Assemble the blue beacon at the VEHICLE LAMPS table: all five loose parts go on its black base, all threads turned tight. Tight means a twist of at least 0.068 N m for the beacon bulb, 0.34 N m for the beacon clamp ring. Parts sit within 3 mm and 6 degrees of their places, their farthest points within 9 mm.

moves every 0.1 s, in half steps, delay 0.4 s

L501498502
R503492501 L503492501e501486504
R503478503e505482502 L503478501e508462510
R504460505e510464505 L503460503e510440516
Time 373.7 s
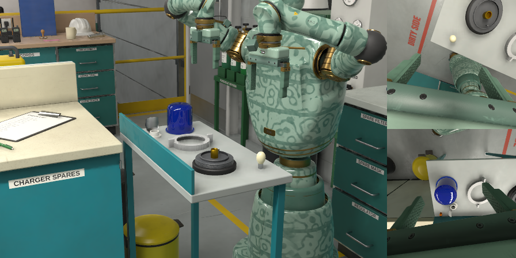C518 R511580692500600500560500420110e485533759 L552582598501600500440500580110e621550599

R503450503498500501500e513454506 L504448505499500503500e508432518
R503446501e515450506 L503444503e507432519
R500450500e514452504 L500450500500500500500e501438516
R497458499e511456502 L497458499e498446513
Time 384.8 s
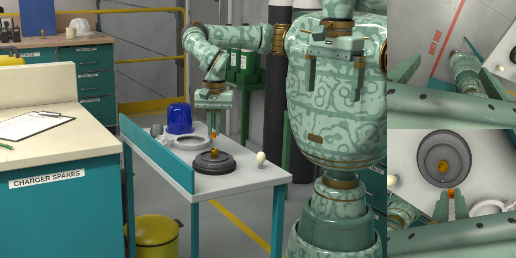C518 R518617608500600500401500512012e503553679 L576566522500600500440500580110e646526529

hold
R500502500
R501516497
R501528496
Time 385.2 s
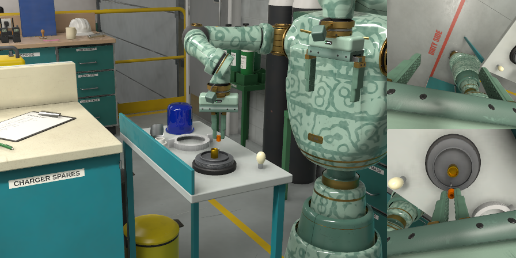C518 R519618607500600500401500510012e503553678 L576565522500600500440500580110e646526529

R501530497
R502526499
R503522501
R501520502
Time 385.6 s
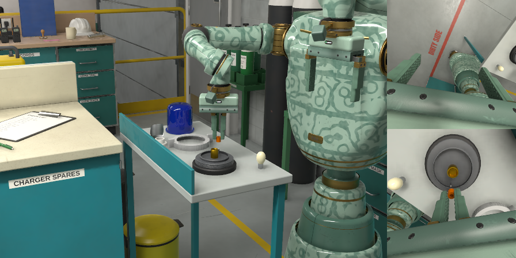C518 R519621607500600500401500510012e503555677 L576566522500600500440500580110e646526529

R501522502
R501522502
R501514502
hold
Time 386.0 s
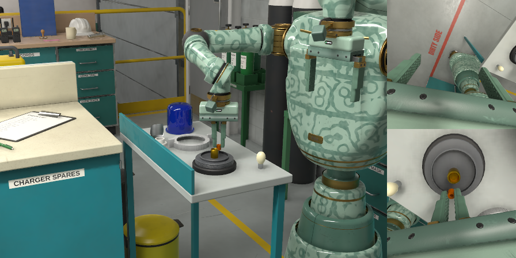C518 R519626606500600499401500510012e503558677 L576565522500600500440500580110e646526529

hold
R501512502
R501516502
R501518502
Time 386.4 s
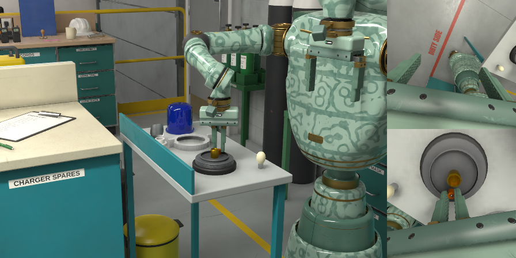C518 R519628606500600499401500510012e504559677 L576565522500600500440500580110e646526529

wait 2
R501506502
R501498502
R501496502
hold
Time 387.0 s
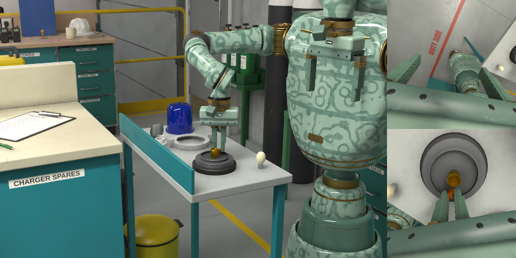C518 R519628606500600499401500510012e504559676 L576565522500600500440500580110e646526529

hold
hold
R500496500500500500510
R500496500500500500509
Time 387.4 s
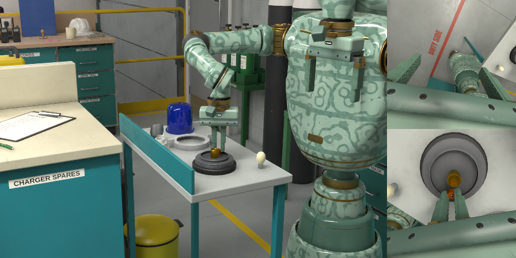C518 R519628606500600500401500510012e503559677 L576566522500600500440500580110e646526529

hold
hold
R501496502
R501480502
R499464503500498500500
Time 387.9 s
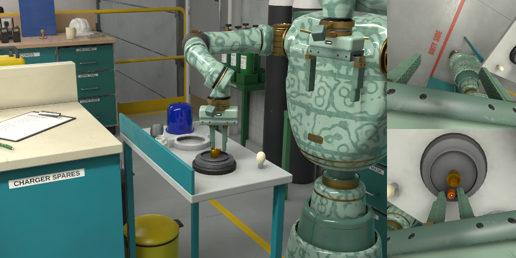C518 R519627606500600500401500510021e503559677 L576565522500600500440500580110e646526529

R486462515500492500500
R469468532500484500525
R449478549500476500500
R435488563500468500500
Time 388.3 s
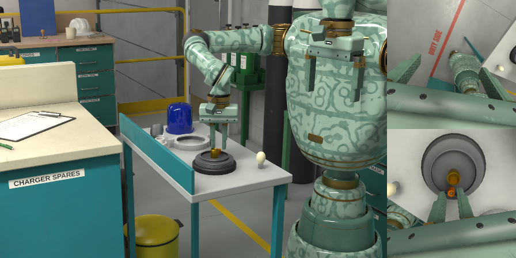C518 R519624607500600500400500510021e503556677 L576565522500600500440500580110e646526529

R428494567500466500500
R428494567500466500500
R429496569500464500500
R429496569500464500500
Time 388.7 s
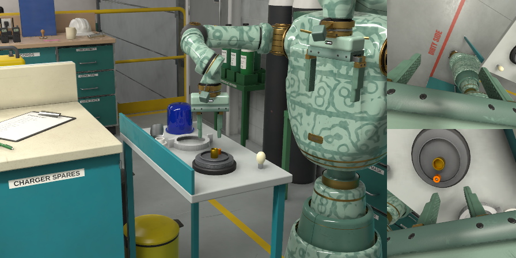C518 R507619618500600499401500489046e501552688 L576566522500600500440500580110e646526529

R429496569501464502500
R429498569501464502500
R430500567500466500500
R433502563502468499500
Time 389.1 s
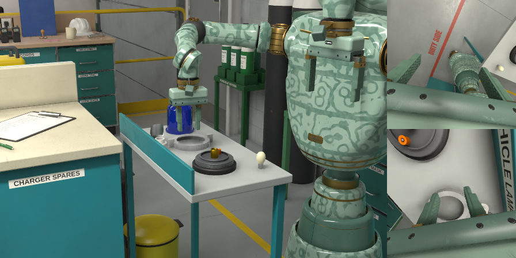C518 R493618631501600499406500467046e501550703 L576566522500600500440500580110e646526529

R449506549503474501500
R467508533501482502500
R484504516
hold
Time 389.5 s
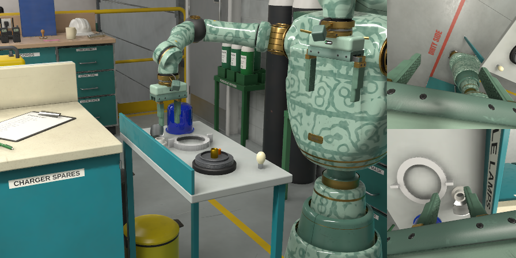C518 R478618645501600500417500444046e503550713 L576565522500600500440500580110e646526529

hold
hold
R499516496500502500500
R498534494500504500500
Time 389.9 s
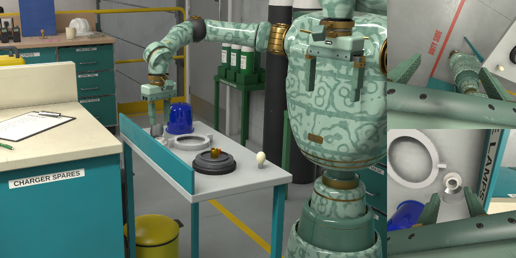C518 R473619650500600500422500438046e503550715 L576565522500600500440500580110e646526529

R499552496500504500500
R501558497
R502548499500502500500
R501532502
R501514502
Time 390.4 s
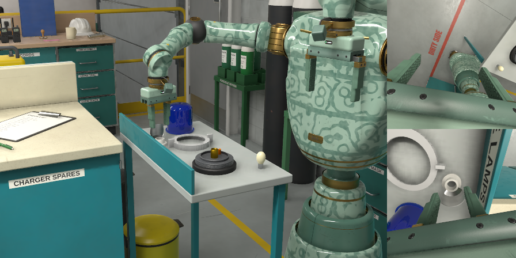C518 R473626649500600500421500439046e503553713 L576566522500600500440500580110e646526529

hold
hold
R500500500500500500482
hold
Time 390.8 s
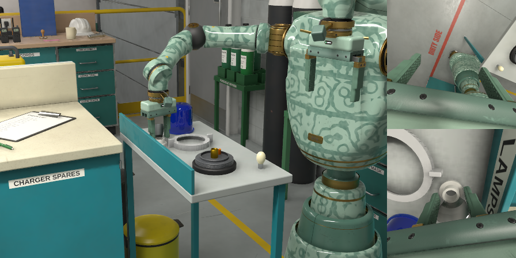C518 R473634649500600500420500440046e502557712 L576565522500600500440500580110e646526529

hold
R503498501
hold
R501498502500500500496
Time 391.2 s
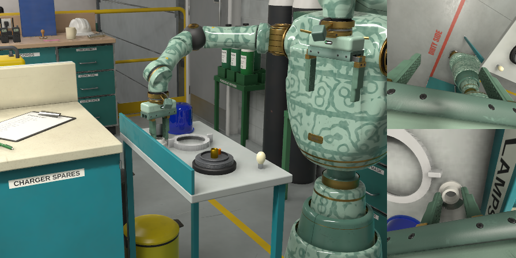C518 R473634649500600500420500440031e502557712 L576565522500600500440500580110e646526529

hold
hold
R502478499498498501500
R502452499498496501500
R505422496500490500500
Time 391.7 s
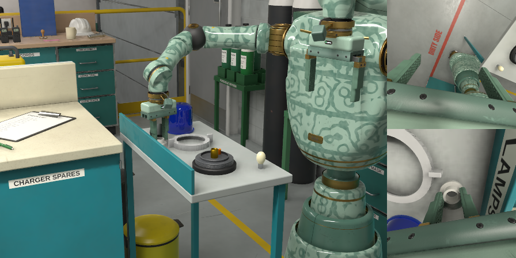C518 R473633649500600500420501440031e502557712 L576566522500600500440500580110e646526529

R509406490502486499500
R520400478502484499500
R531406466500484500500
R546430448500484500500
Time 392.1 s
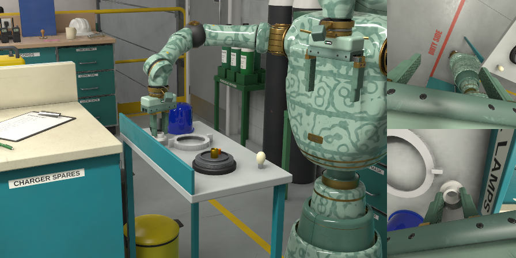C518 R473624649500600499422500437031e503553714 L576565522500600500440500580110e646526529

R557458434500484500500
R565488425500484500500
R569512423500484500500
R569522423500484500500
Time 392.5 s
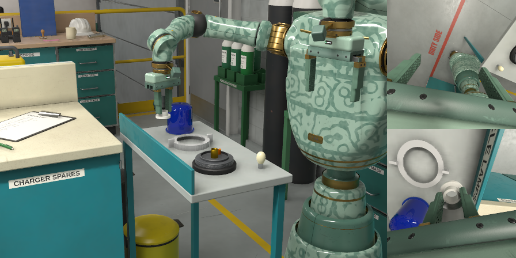C518 R480605641500600500431500428031e503544710 L576565522500600500440500580110e646526529

R568526421499484498500
R568526421497484499500
R569526423498484501500
R565526425498484501500
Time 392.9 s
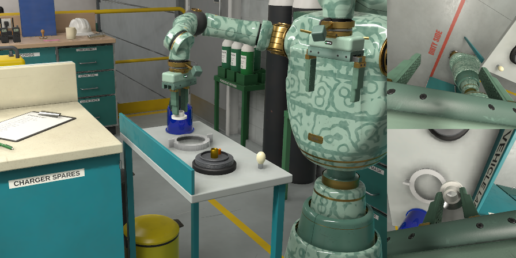C518 R494606625500600501440500420031e502543697 L576566522500600500440500580110e646526529

R560528430500484500500
R549526445500488500500
R532522464498494501500
R516512484497496499500
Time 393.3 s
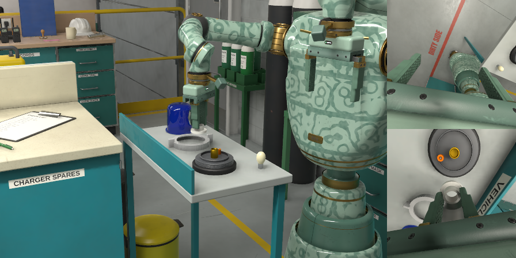C518 R508612608500600500450500413031e504546680 L576565522500600500440500580110e646526529

hold
R500498500
hold
R500500500
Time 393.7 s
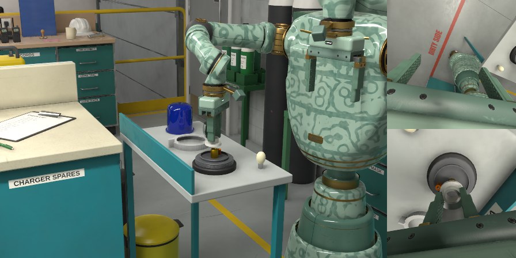C518 R516617599500600500456500410031e506549670 L576566522500600500440500580110e646526529

R503512501500504500500
R502524499500508500500
R502528499
R502528499
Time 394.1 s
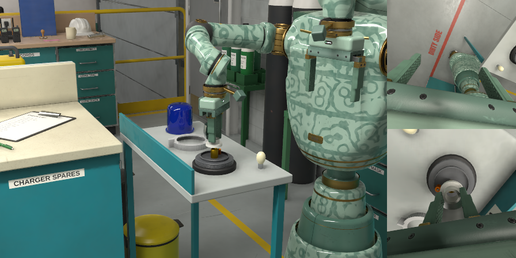C518 R516617599500600500455500410031e506549670 L576566522500600500440500580110e646526529

R503528501
R501524502
R501514502
hold
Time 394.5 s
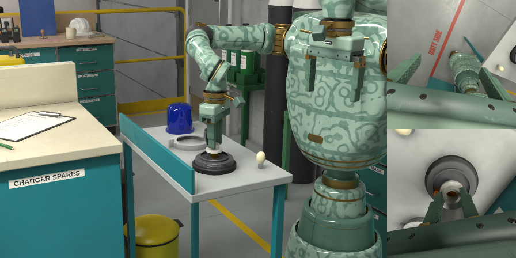C518 R516623599501600500452500412031e506553669 L576566522500600500440500580110e646526529

hold
hold
R500500500500500500510
R500500500500500500503
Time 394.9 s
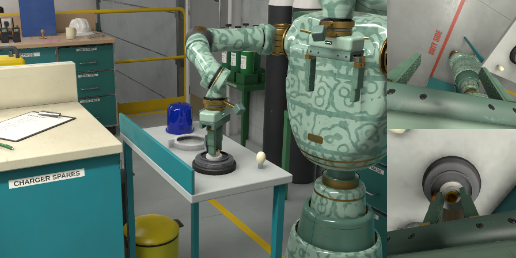C518 R517626599500600500453500412031e506555669 L576565522500600500440500580110e646526529

R500486500
R501464502
R503440501
R502424499501498502500
R519432500500488500508
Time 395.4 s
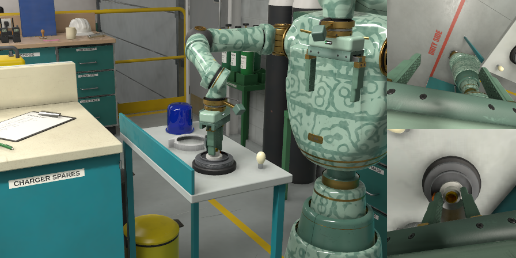C518 R516625599501600500453500412034e506554669 L576566522500600500440500580110e646526529

R546462499500474500500
R571496498500462500500
R590522496500452500500
R596538496500448500500
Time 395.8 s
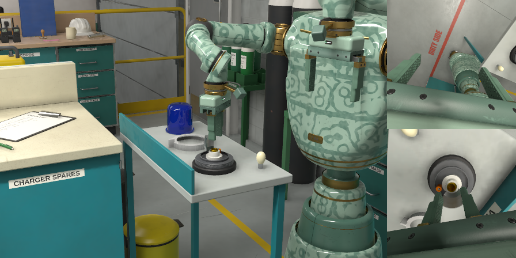C518 R518611599500600500456500410034e506546670 L576565522500600500440500580110e646526529

R596544496500448500500
R582542497500456500500
R557534499499468498500
R532524501499480498500
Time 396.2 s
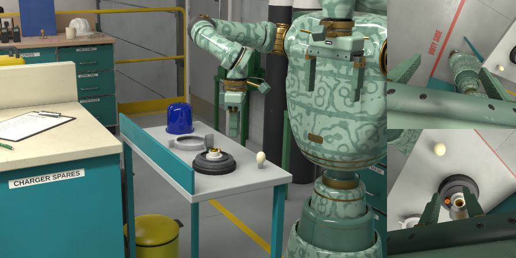C518 R536615598500600500488500401042e509546664 L576566522500600500440500580110e646526529

R513510500
R504502501
hold
hold
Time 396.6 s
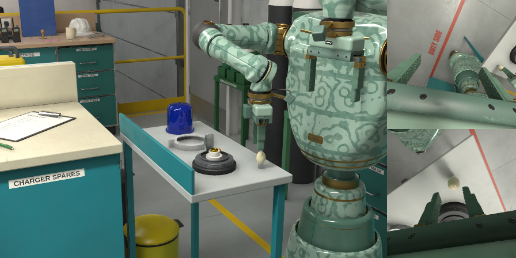C518 R549623597500600500514500401042e512550658 L576566522500600500440500580110e646526529

R502514493
R504530488
R503536490
R501532497
R500518500
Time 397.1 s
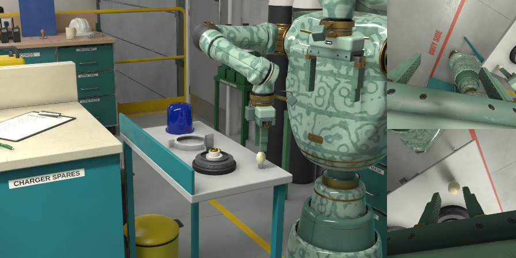C518 R549623597500600500514500401042e512551657 L576565522500600500440500580110e646526529

hold
hold
R501500502500500500481
hold
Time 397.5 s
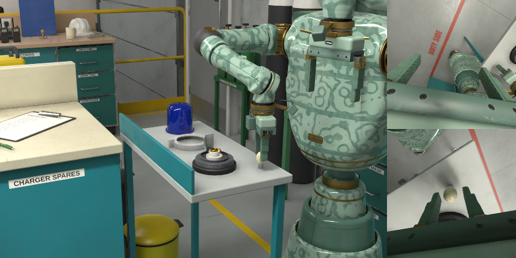C518 R550630596500600500514500401042e513555655 L576566522500600500440500580110e646526529

hold
hold
hold
hold
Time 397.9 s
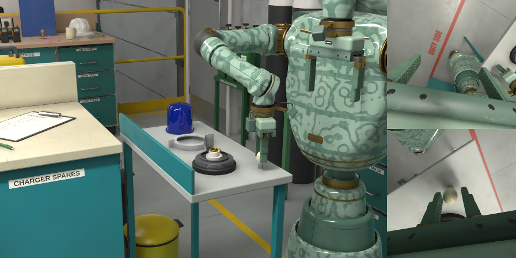C518 R550630596500600500514500401025e513555655 L576565522500600500440500580110e646526529

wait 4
R499480503500496500500
R494458502500492500500
R480434503500482500500
R463420504500472500500
R444420504500466500500
R429430508500466500500
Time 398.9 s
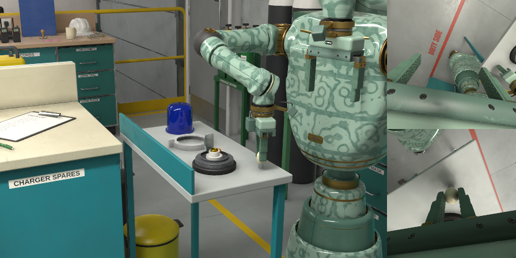C518 R549628596500600500516500401025e512552656 L576566522500600500440500580110e646526529

R420440509500466500500
R416448508501466502500
R416460508501468502500
R422480508500470500500
